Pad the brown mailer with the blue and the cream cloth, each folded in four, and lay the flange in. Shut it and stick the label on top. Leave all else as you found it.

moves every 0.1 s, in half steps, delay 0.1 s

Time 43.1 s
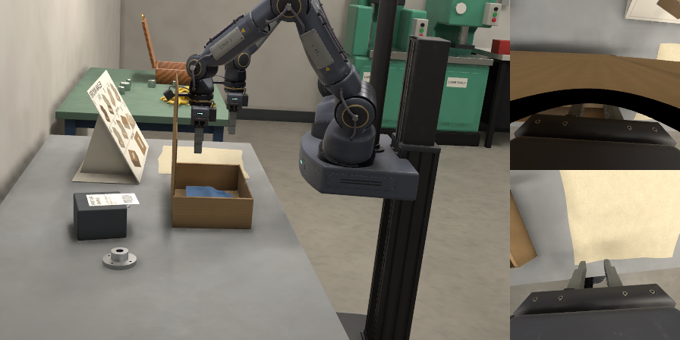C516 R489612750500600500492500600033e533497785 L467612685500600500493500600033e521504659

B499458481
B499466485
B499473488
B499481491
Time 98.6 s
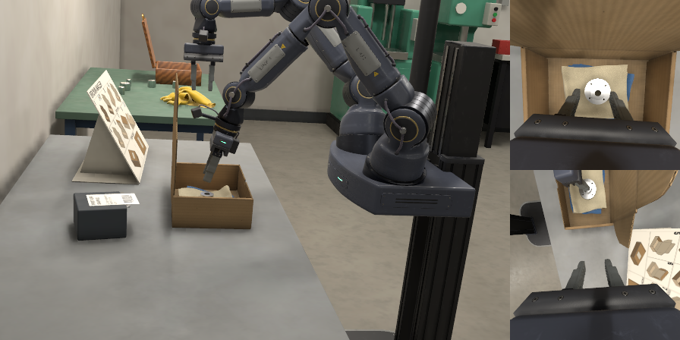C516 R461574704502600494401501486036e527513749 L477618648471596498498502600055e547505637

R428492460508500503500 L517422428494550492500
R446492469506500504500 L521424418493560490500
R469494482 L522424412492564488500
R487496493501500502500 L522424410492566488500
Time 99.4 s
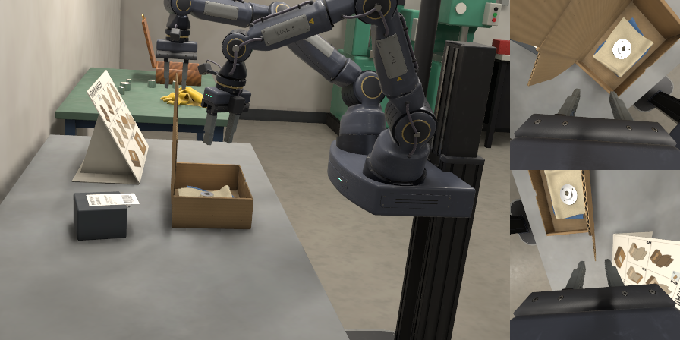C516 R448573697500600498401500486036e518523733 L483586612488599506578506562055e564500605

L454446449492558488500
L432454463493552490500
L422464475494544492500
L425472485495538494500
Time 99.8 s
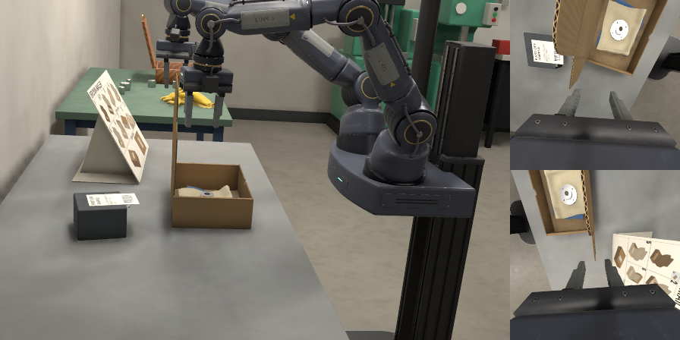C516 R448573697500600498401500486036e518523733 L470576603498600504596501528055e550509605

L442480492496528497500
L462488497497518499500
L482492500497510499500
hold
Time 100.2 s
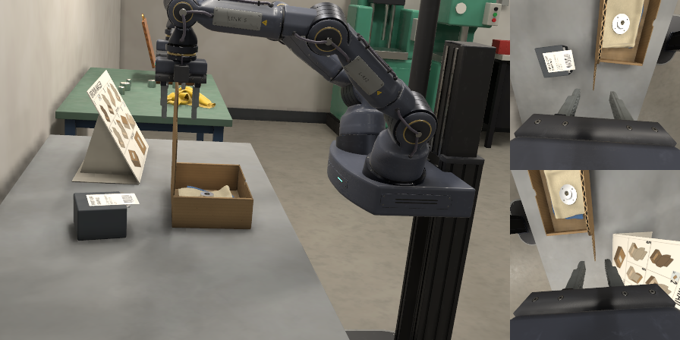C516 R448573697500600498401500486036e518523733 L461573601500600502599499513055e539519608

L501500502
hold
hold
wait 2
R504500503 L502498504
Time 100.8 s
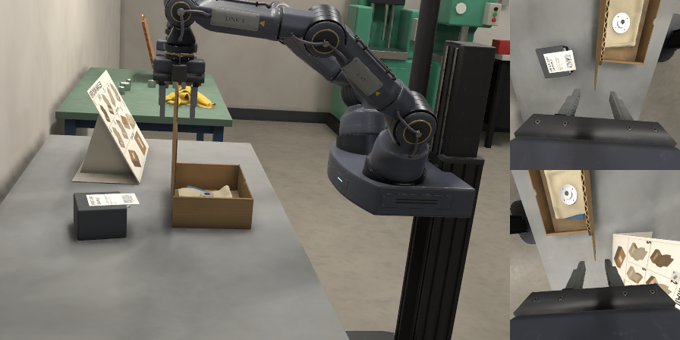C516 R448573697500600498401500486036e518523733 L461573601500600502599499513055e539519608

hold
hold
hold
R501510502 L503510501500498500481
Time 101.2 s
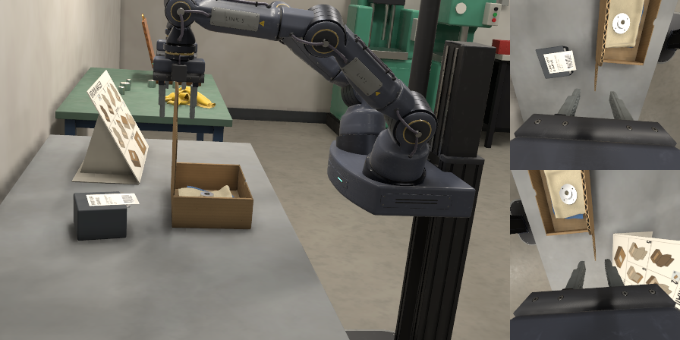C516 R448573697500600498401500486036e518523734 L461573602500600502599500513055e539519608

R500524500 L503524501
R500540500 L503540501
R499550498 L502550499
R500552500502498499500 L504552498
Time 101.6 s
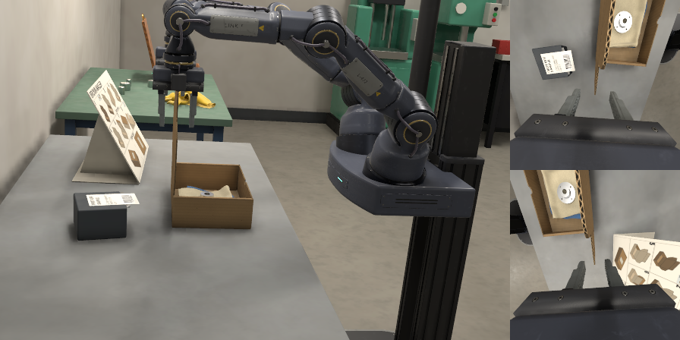C516 R447581697500600498401500486036e517524735 L461581602501600502599499514044e539520607

R501544502 L504546500
R503532501500500500500 L503532501
R503518501 L501518502
R503508501
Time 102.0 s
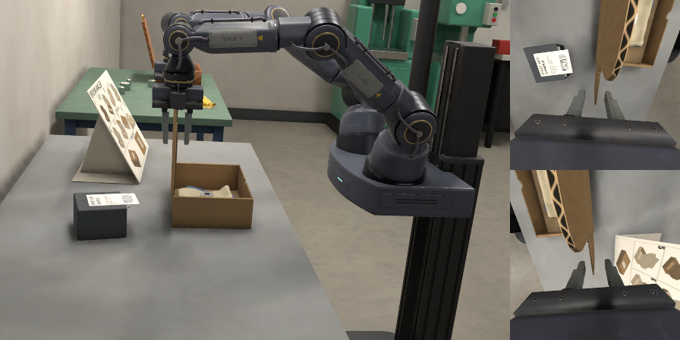C516 R447589697501600499401501486036e516526736 L461589602500600502599499514036e539521606

hold
L503498501
hold
R503498501500500500464 L503498501500498500464
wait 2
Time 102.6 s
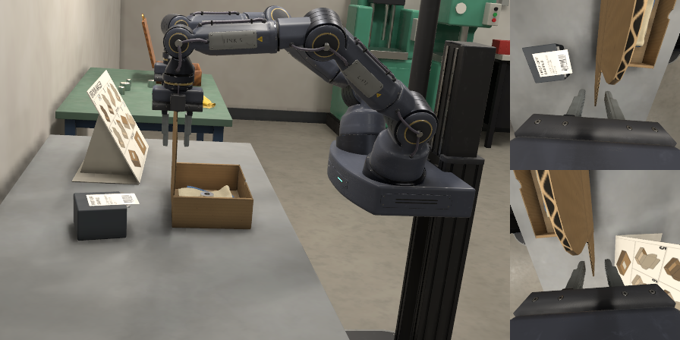C516 R447589697501600499401501486036e516526736 L461589602500600502599499515036e539521606

hold
hold
hold
hold
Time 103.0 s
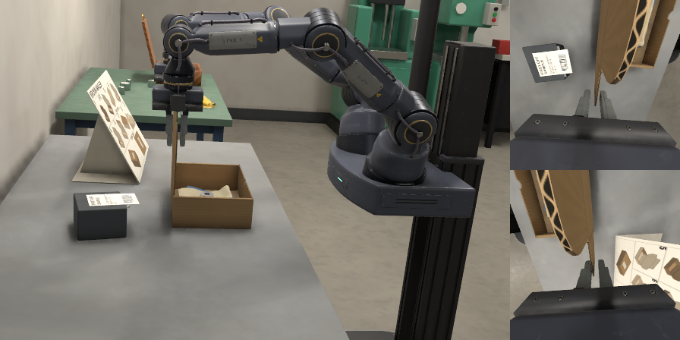C516 R447589697501600499401501486003e516526736 L461589602500600502599499515004e539521606

hold
hold
R507498501498508501500 L506498504501492502500
R512498501498520501500 L511498503501480502500
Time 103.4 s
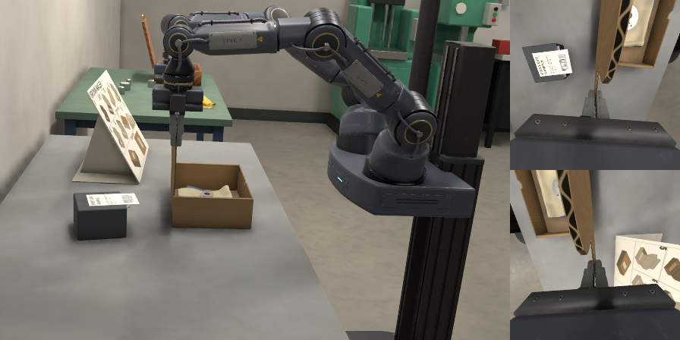C516 R447589697501600499401501488002e516526736 L461589602500600502599499517002e539520606

R520500499498534501500e506490512 L519498506500466500500
R523500497498546501500 L522498509500454500500
R527500495498552501500 L524498512500448500500
R526500494497552499500 L523498515500446500500
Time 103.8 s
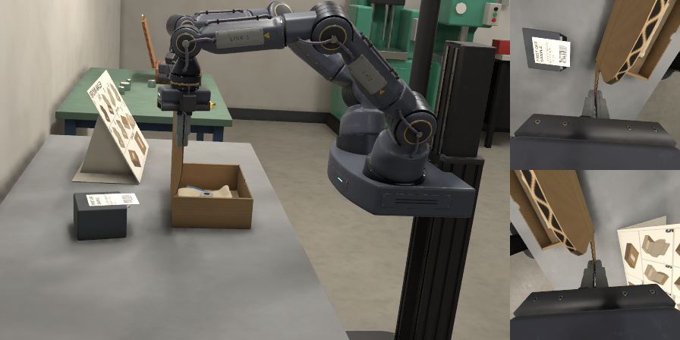C516 R452589697500600499402500519002e519522739 L465589603499600501589500546002e543516606

R526500489499554498500 L524498517500444500500
R525500487499556498500 L523498519500446500500
R526498485500556500500 L520498521500446500500
R525498483500556500500 L518498522500444500500
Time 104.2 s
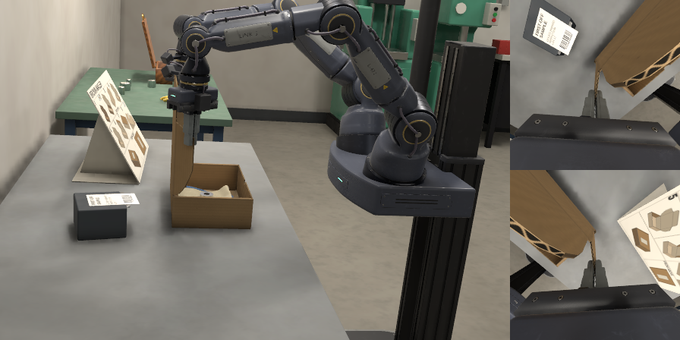C516 R457589695499600499417500556002e522517738 L470589606498600501564500577002e547511609

R522498482500554500500 L515498526500446500500
R521498480500554500500 L514498527500446500500
R518498477500554500500 L511498526500446500500
R517500476500554500500 L511498526500446500500
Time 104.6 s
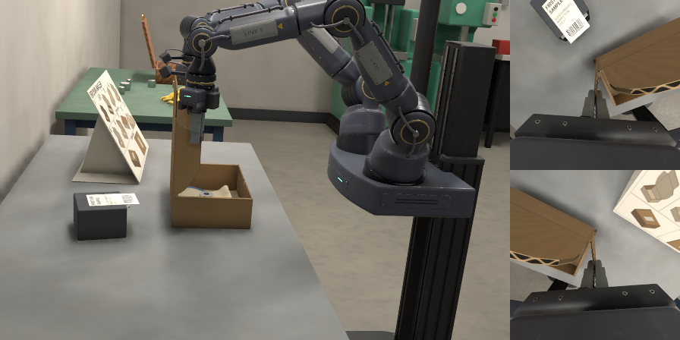C516 R460589691498600499446500584002e525514735 L472589611498600500528500596002e549507613

R517500476499552503500 L510500529501448502500
R519502477498552505500 L513502529501448506500
R526508480496546513500 L521506528500452513500
R535514484494542523500e539462509 L529514526501458524500
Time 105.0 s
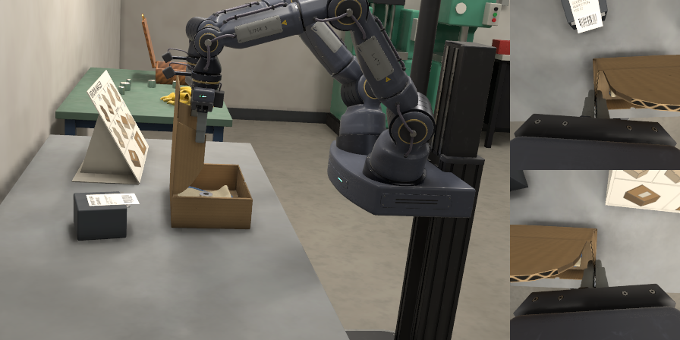C516 R464590686493600499481500598002e529509732 L474590617493600499490501599002e553503617

R545524491491528536500e555452515 L540524520498472535500
R551532499491516545500 L548532514496484545500
R550540506493506548500 L552540509495494547500
R547542509495500547500 L550542506492500547500
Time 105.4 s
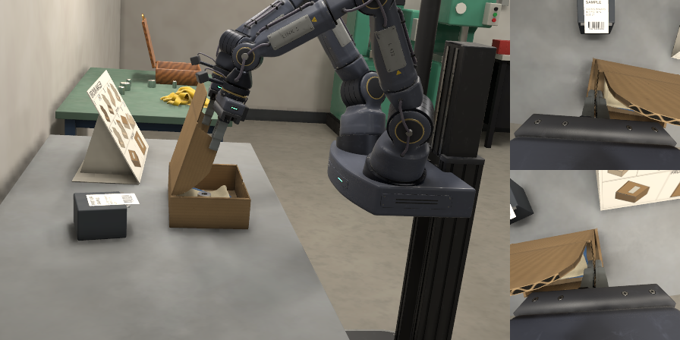C516 R474596685462592495494503600002e543498734 L483596620462592494476497597002e567494619

R539534507497498538500 L540536504493504535500
R528522506498498523500 L527522504496504522500
R513512503499498512500 L513512503499502512500
hold
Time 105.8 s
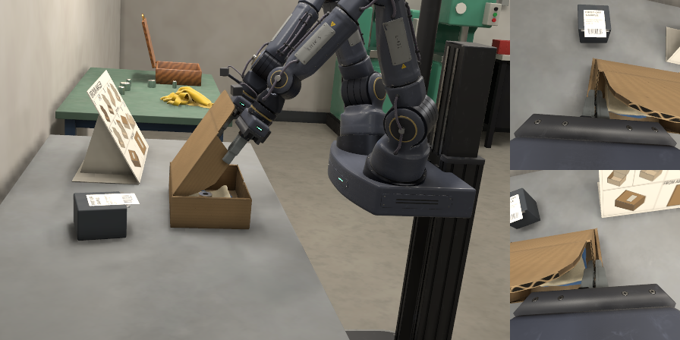C516 R480602686445583492491503600002e552494724 L489602620445583491479496598002e570491629

hold
L503498501500500500500
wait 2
R503500501498502501528
hold
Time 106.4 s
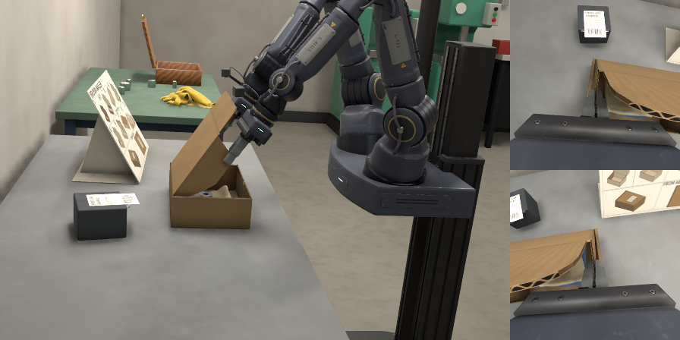C516 R480602686445583492491503600002e552494724 L489602620445583491479496598002e570491629

hold
hold
hold
hold
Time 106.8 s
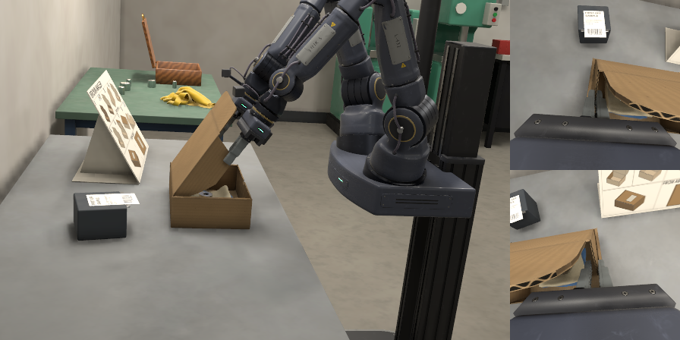C516 R480602686445583492492504600026e552494723 L489602620445583491479496598002e570491629

R503496501
R510486502
R518474504
R525462510495500494500
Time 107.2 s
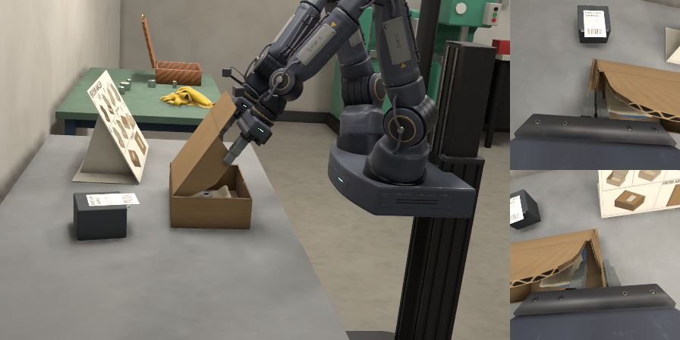C516 R481601687444583492492504600030e554493726 L489602620445583491479497598002e570491629

R528456519488500486500
R519464533478502475500
R509476540468504465500
R500484540462506461500
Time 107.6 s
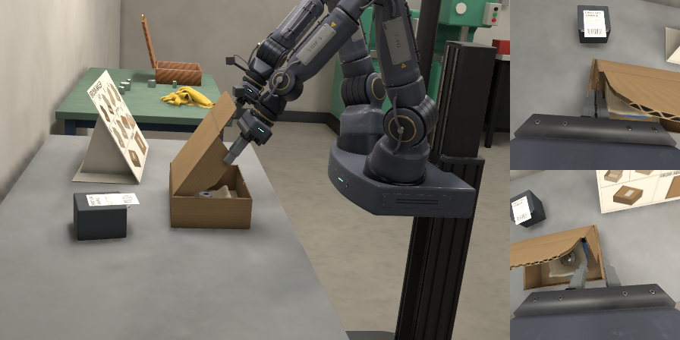C516 R485593692456588483495517598030e555493747 L490602620445583491479497598002e570491629

R498486539459506460500
R497486538458504457500 L501500502
R497486533453506452500
R495482521445508445500
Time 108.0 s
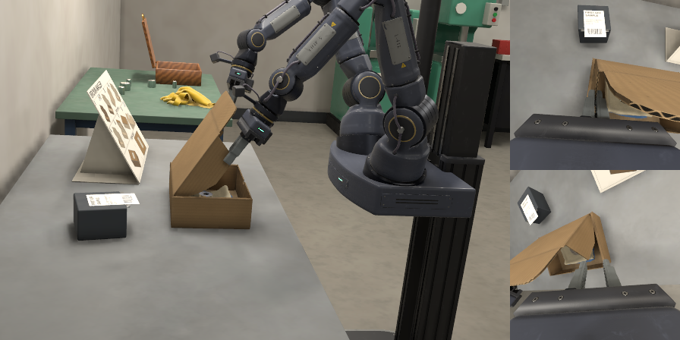C516 R484590700483589457508545589030e551499763 L489602621445583491479496598002e570491629

R494476505436512441500
R494470492432514438500
R493468481431514436500
R491466478431514436500
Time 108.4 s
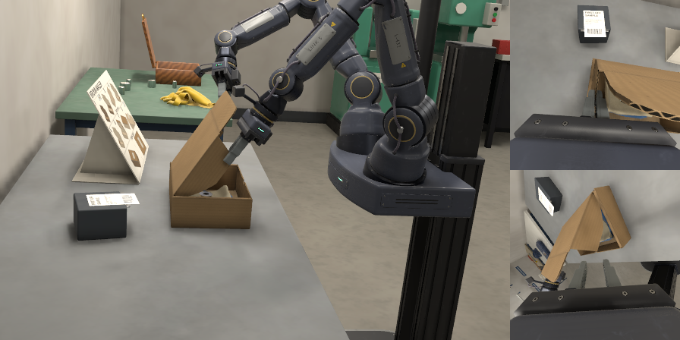C516 R483584700512561422541569560030e538513774 L489602621445583491479496598002e570491629

R489466479434514437500
R489468479438514440500
R493472472447512449500
R499480458464508465500
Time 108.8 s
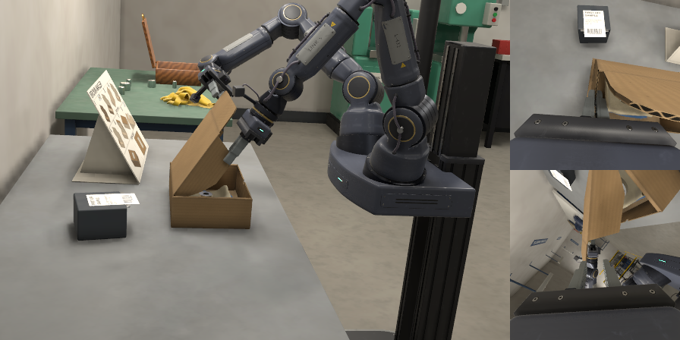C516 R480577696519511402575562522030e529530780 L489602621445583491479497598002e570491629

R506488445481504480500
R511494438
R513496442498500496500
R511498456
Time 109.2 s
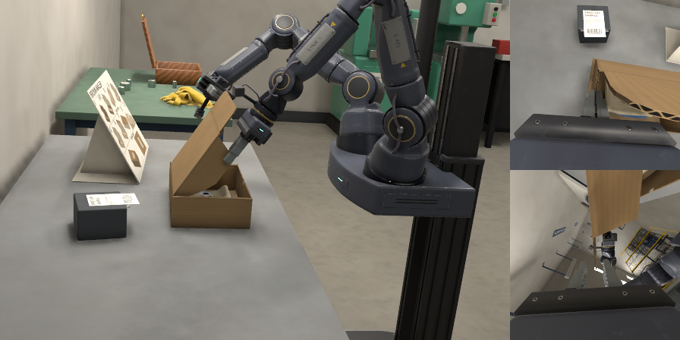C516 R481575685517496402583554512030e525533778 L489602621445583491479497598002e570491629

R507500474
R504500487501500502500
hold
hold
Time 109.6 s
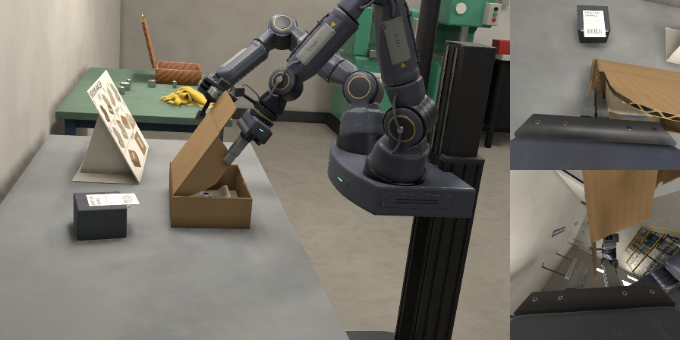C516 R482575680517496402583554512030e524533777 L489602621445583491479497598002e570491629

R501498502500500500470 L502500499501500502538
hold
hold
hold
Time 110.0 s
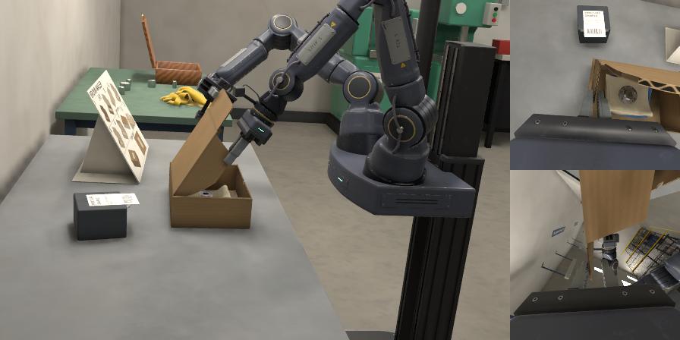C516 R481574680517496402583554512010e524533777 L489602621445583491479496598022e570491630

hold
hold
hold
L507490501
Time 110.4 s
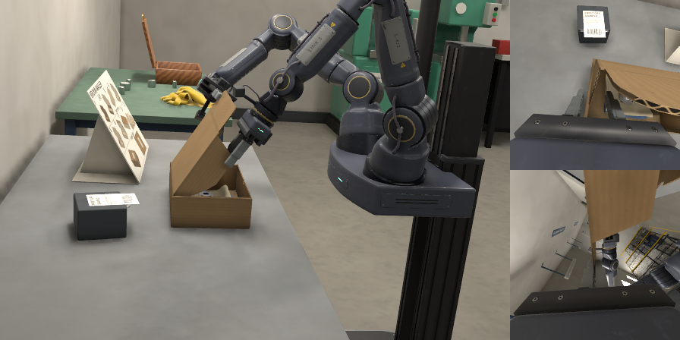C516 R481574680517496402583554512002e524533777 L489602621444583492479496598040e570491630

L514480502
L522468495502502499500
L528458488505502497500
R504500498 L521464476512504496500
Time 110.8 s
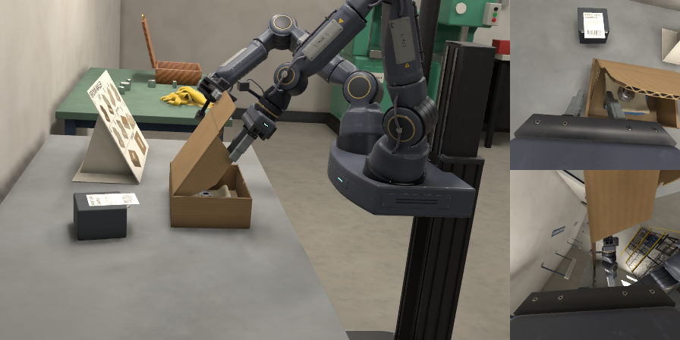C516 R481575680517496402583554512002e524533777 L493596620445583493480495598040e579489622

L507480465515506494500e529510420
L501490457517508494500e516514434
L499492458517508494500e508514449
L491498451520510492500e492520453
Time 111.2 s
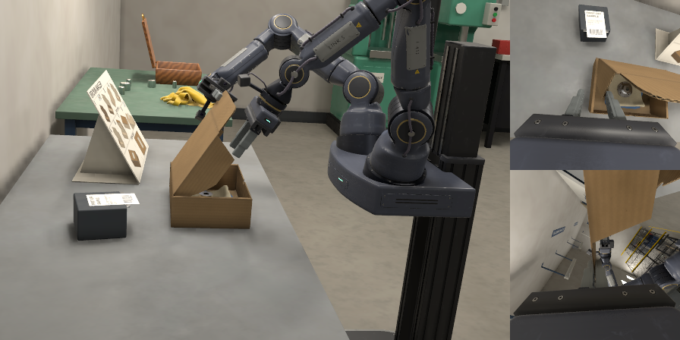C516 R482575680517496402583554512002e524533777 L494593612449586506484484597040e584492608

L476506445527514491500e467528449
L461516446533516490500e444542443
R504500498 L440530466537518490500
R507504501499500503500 L419542487538518487500
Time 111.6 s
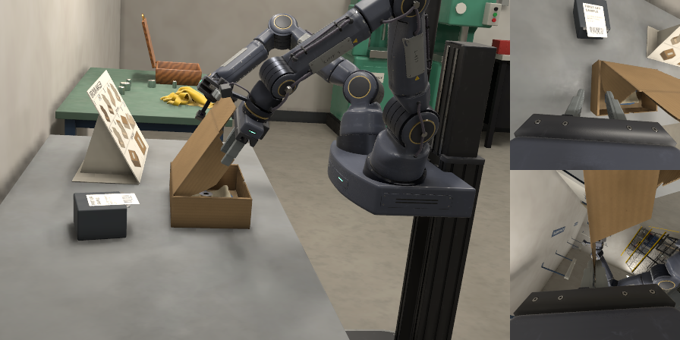C516 R482575680517496402583554512002e524533777 L485596602457585532493462592040e573501596

R514510502498500510500 L408552504538518487500
R520516503498500514500 L406554519535516489500
R526520502497500517500 L411558532531514491500
R529524503497500520500 L421562547525512492500
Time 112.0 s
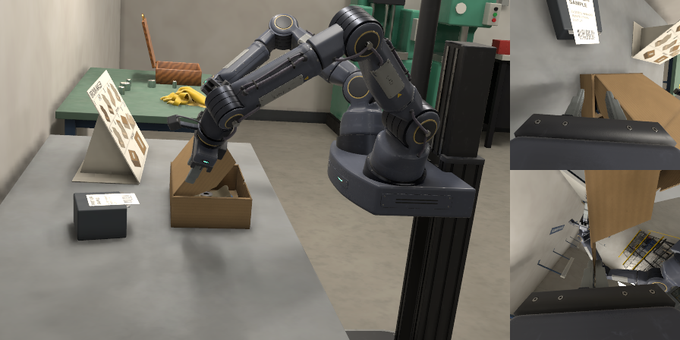C516 R486577680517496402578562511002e525534779 L465608605471576558500439579040e548524588

R530526505496500522500 L435566562520508494500
R530528505496500522500 L449564571512506496500
R527528504497498524500 L465556567506502499500
R525528505496498527500 L478550558504500500500
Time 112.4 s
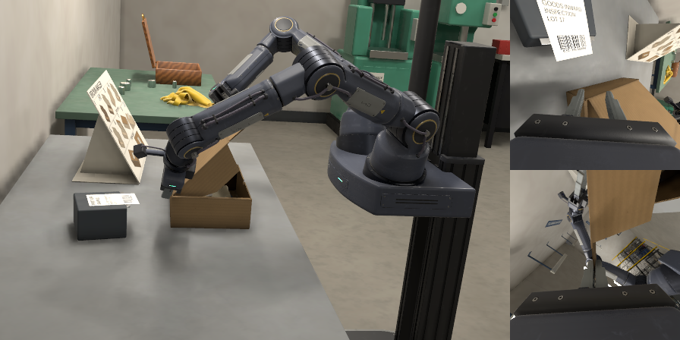C516 R491583681518497402566574509002e526536782 L453622619477570568501431572040e535543591

R524528503496500531500 L490540546
R524530503494500541500 L499534538500500500500
R522534504492500556500 L502526530
R518536504489500566500 L503516519
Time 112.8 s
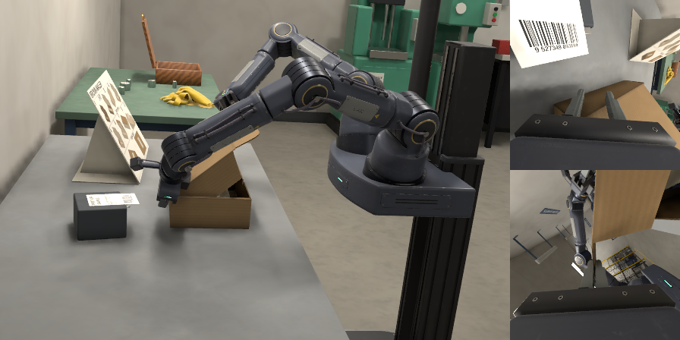C516 R496589682519498402542591506002e526542785 L452630627477569568501430572040e531547594

R514538502487500576500 L503508510
R509536500487502581500 L503504505
R502534499488502582500
R497534499486502583500
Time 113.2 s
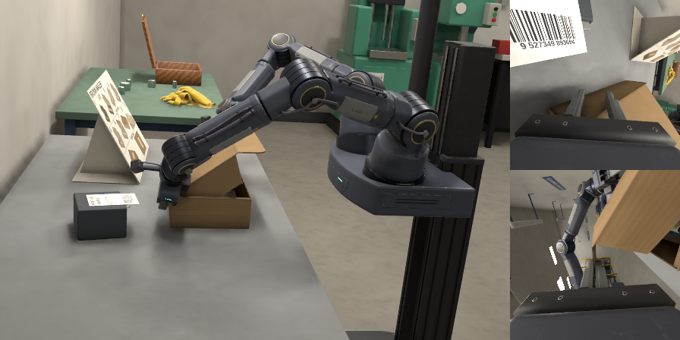C516 R498598682520500402487599498002e526551790 L452632629477570568501430572040e531547594

R493534499486502583500
R490532498488502582500
R485528497487502581500
R483524497487502576500
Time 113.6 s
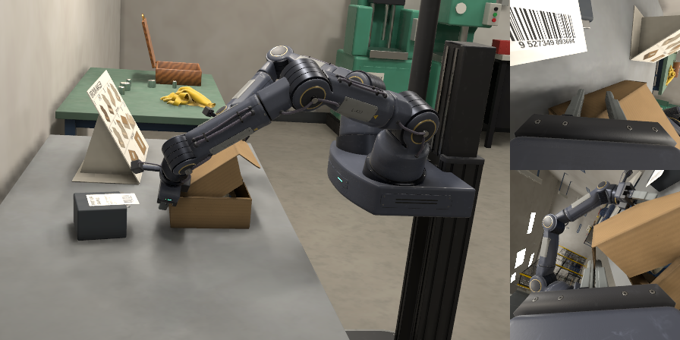C516 R496605682519503402433574489002e526563793 L452632629477570568501430572040e531547594

R485518497490502564500
R493514499493502539500
R507510501497502504500
R521510502502502474500
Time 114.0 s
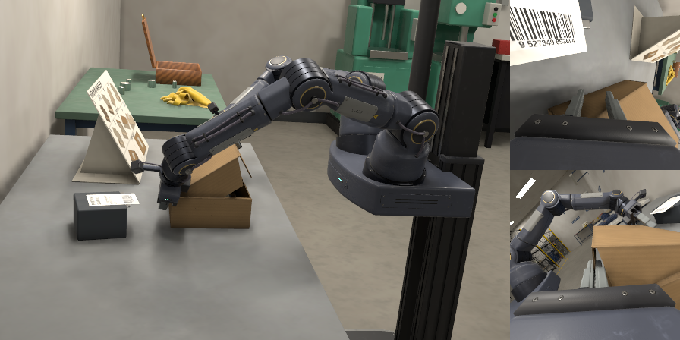C516 R494608682518504402416552486002e527568793 L452632629477570568501430572040e531547594

R534514505506502450500
R539516505508502442500
R531510504507502452500
R519506502502500470500
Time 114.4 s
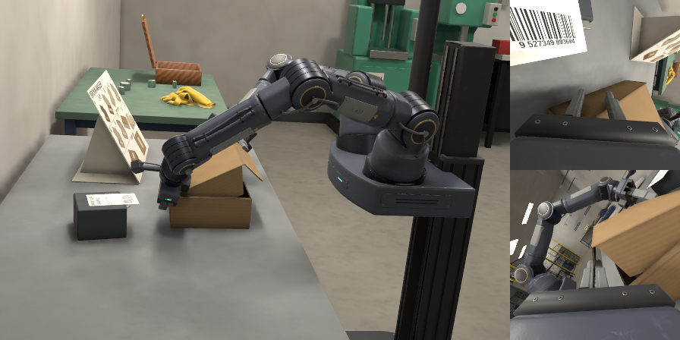C516 R501611683518503402440580491002e528566794 L452632629477570568501430572040e531547594

R510502502502500486500
hold
hold
R500500500500500500522
hold
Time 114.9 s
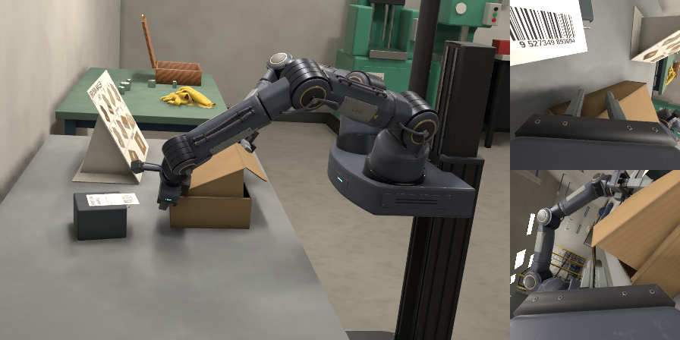C516 R502611683519502402446584491002e528566794 L452632629477570568501430572040e531547594

hold
hold
hold
hold
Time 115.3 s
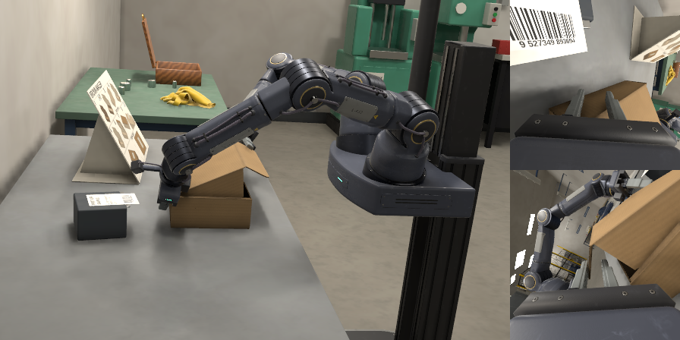C516 R502612683519502402446584492024e527566794 L452632629477570568501430572040e531547594

hold
R501498506
R500498518
R498498535501500502500
R491496549
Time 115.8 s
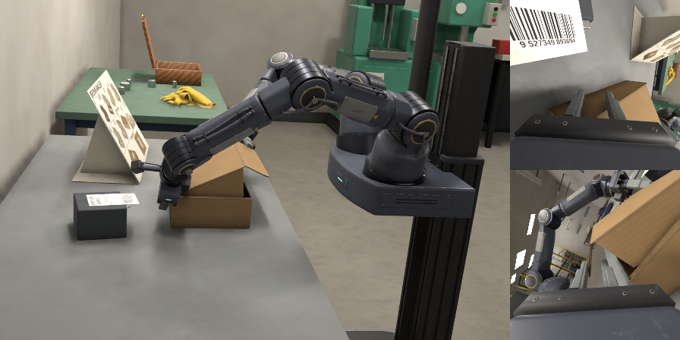C516 R501611687519502402445583492024e529565795 L452632629477570568501430572040e531547594

R487486558509496509500
R482470561520490517500
R479450556533484530500
R474432549546478542500
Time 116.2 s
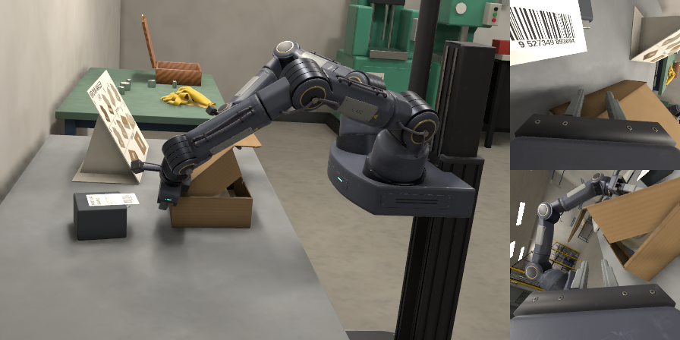C516 R497606700523519405436576499024e533549796 L452632629477570568501430572040e531547594

R471420540556474548500
R468414530562472551500
R471420506561472554500
R474424480560474552500
